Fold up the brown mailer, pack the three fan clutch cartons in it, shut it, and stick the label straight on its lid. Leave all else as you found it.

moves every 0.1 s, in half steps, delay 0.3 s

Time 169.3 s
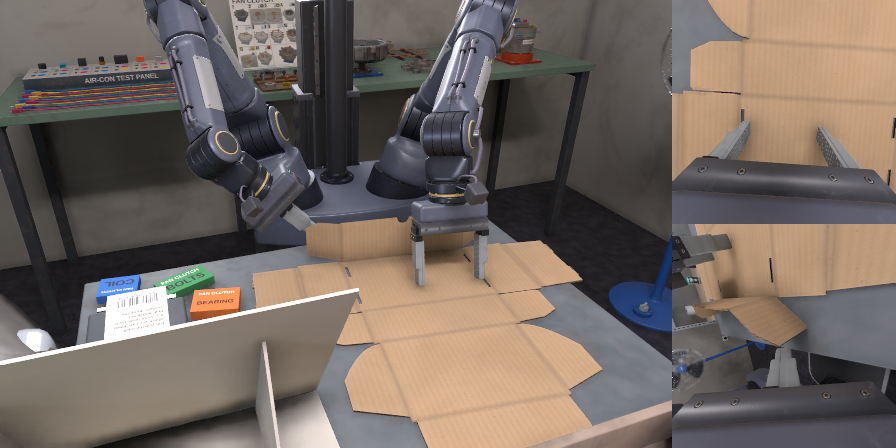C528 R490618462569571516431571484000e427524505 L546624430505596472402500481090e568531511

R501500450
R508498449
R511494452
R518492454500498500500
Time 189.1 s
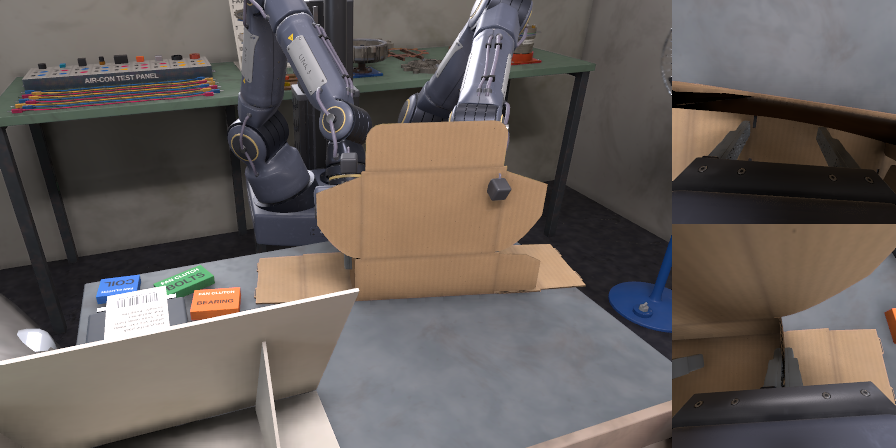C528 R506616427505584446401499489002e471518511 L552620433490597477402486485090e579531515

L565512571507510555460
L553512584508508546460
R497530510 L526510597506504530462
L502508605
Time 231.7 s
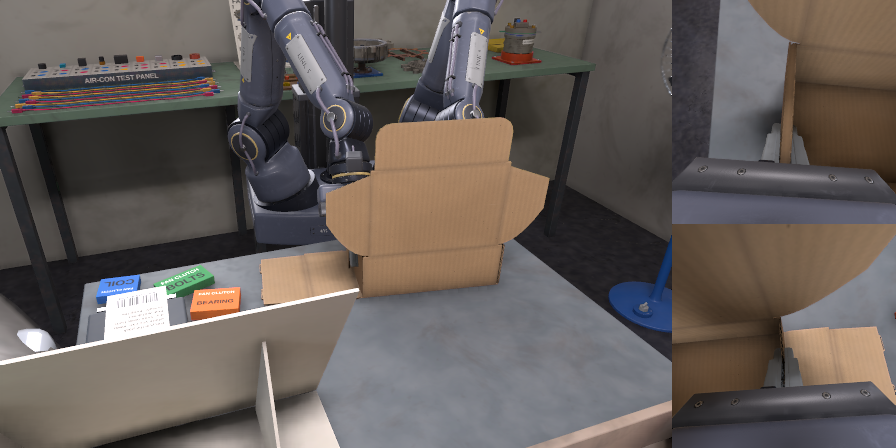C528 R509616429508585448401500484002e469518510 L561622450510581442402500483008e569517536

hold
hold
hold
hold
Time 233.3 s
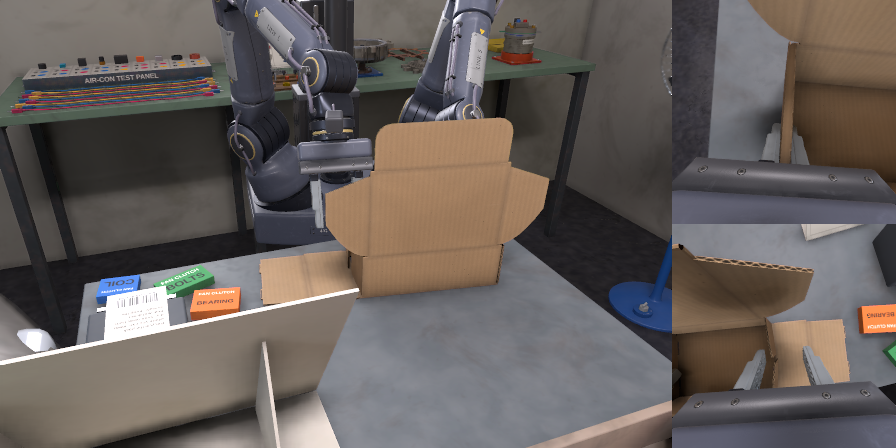C528 R499600433507594468401502484050e454516513 L561622450510581443401500483008e569518536

R428568488522498502500
R446558489513500501500
R465542493509500501500
R483520496
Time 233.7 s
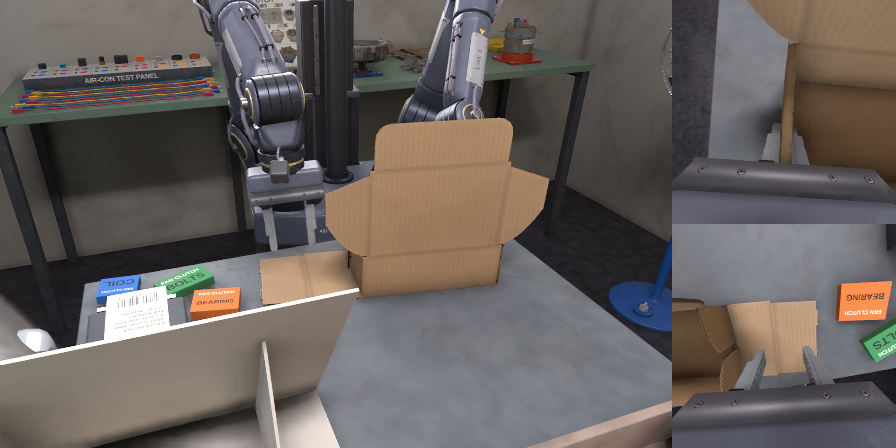C528 R481611433507600496402506483050e451520503 L561622450510581443401500483008e569517536

R493508499501500502500
hold
hold
hold
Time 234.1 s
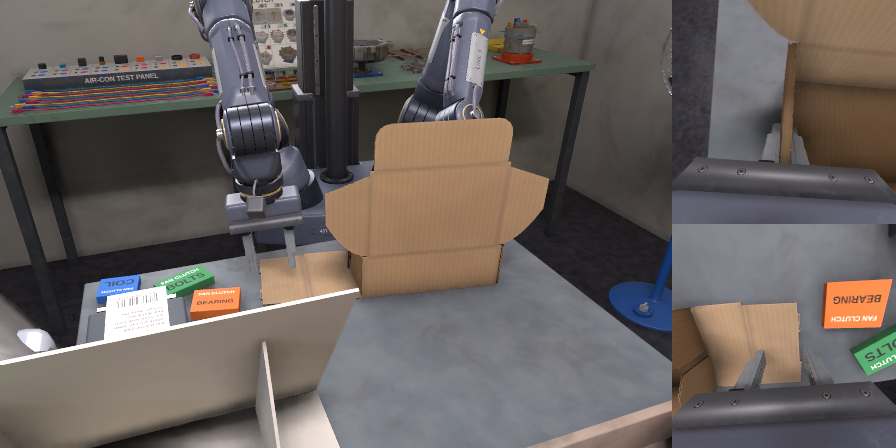C528 R474618431507600502402507483050e451523496 L561622450510581443401500483008e569517536

hold
hold
R503498501
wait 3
R499526498498498501500
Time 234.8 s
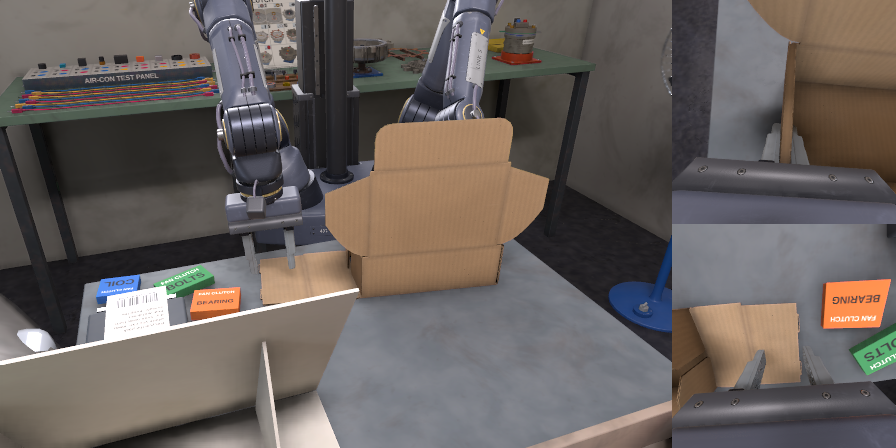C528 R474618431506600502402506483050e451523496 L561622449510582443401500483008e569518536

R499548496498496501500
R497540499
R498514501
hold
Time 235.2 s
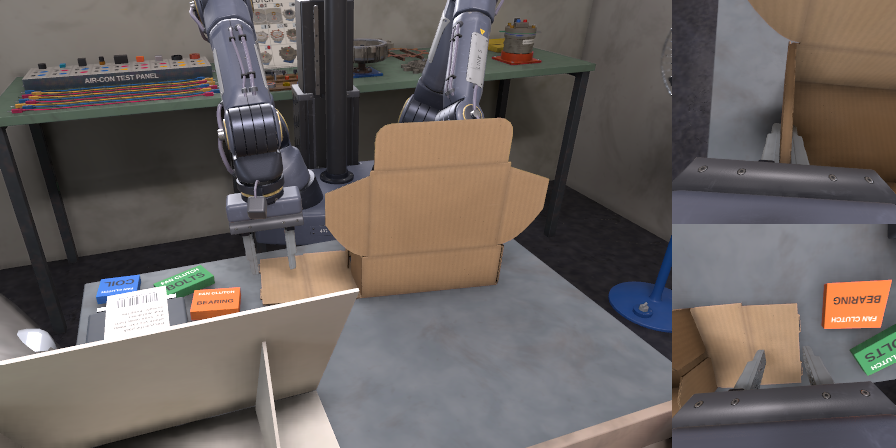C528 R475618431506600502402506483050e451523496 L561622449510582443401500483008e569518536

hold
hold
R501502502
R510500503501500497500
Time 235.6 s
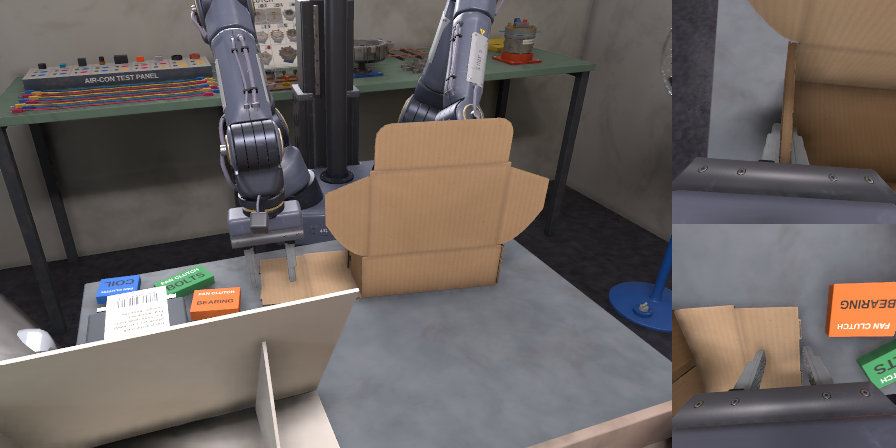C528 R474624430505600501402506482050e452524494 L561622449510582443401500483008e569518536

R517500504
R517500504500500496500
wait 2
R510496503
R510490503
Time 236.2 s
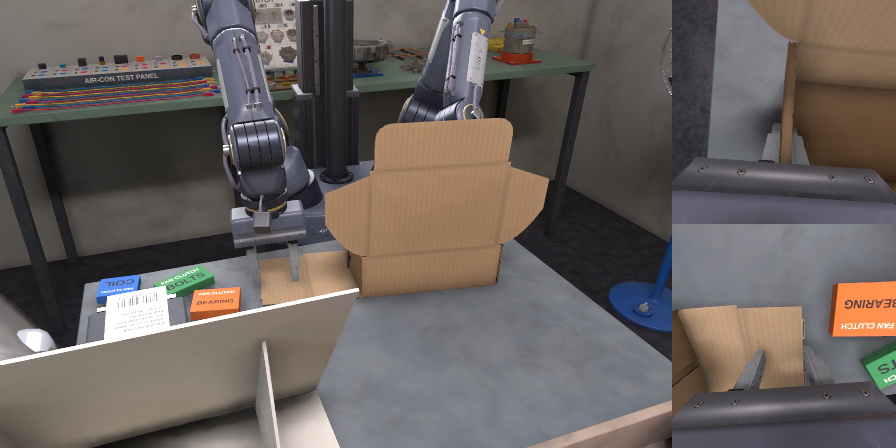C528 R475624431506600501402506482050e452524494 L561622450510582443401500483008e569518536

R510484504
R510482504
R512482504
R512482504
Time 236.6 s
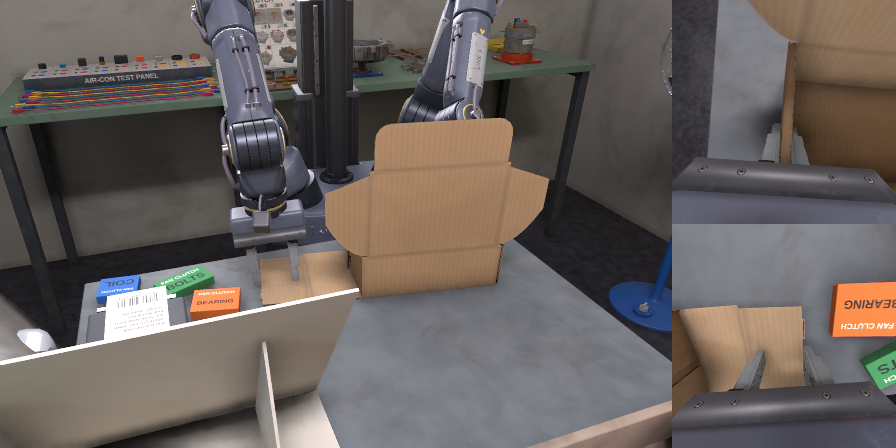C528 R475624430506600501402506482050e452524494 L561622450510582443402500483008e569518536

R515482505
R515484505
R517482506
R519478505500498496500
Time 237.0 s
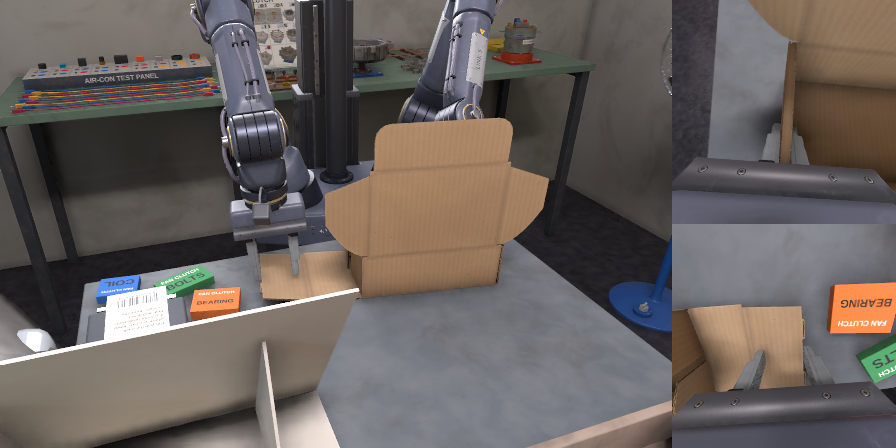C528 R476620431506600501402506482050e452524495 L561622450510582443402500483008e569518536

R522476506
R523476508501498493500
R525478507
R525480507502500495500
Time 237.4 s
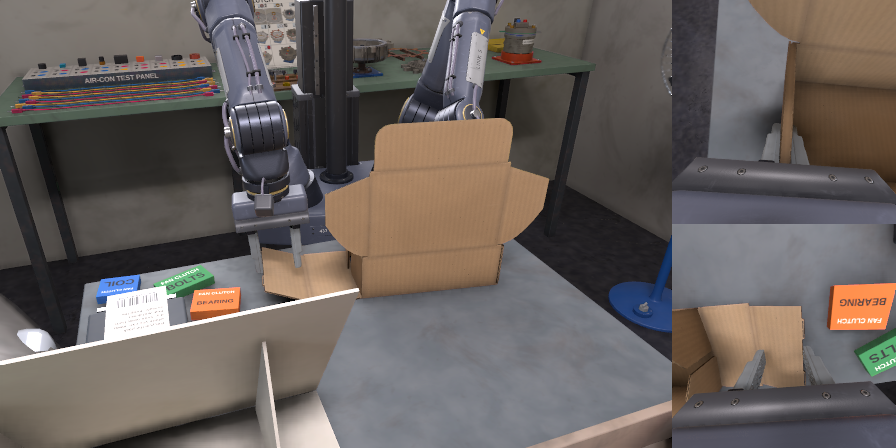C528 R477617431506600501402506482051e452523496 L561622450510582443402500483008e569518536

R527482508502500495500
R527484508
hold
hold
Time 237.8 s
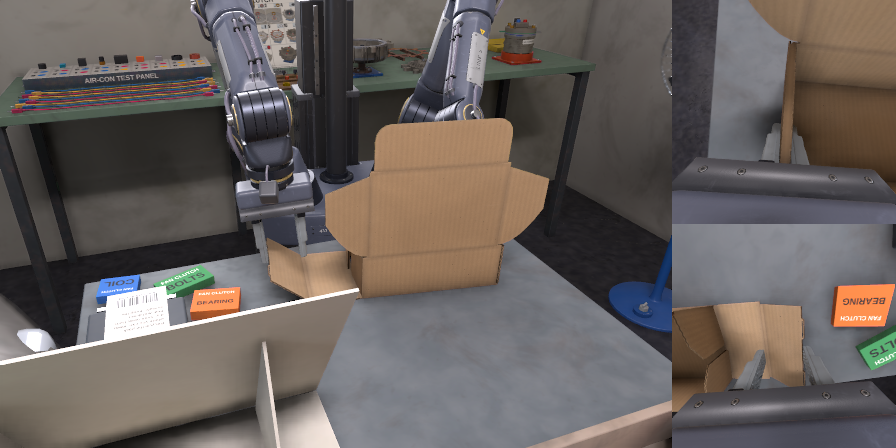C528 R479612431508600501402508482050e451522498 L561622450510582443402500483008e569518536

hold
R525490507502500484474
R532478509505500474500
R499482503507498469500
